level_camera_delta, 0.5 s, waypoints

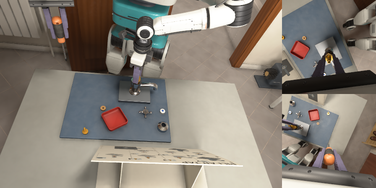R -233 501 621, 0 100 0, -97 0 -23, 32. L 67 684 604, 0 100 0, 29 0 96, 29. Base. Camera 811, 10 79 60, 99 -12 0

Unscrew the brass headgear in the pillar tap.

R501500500500500500468 L500501500500509500519 B500500500
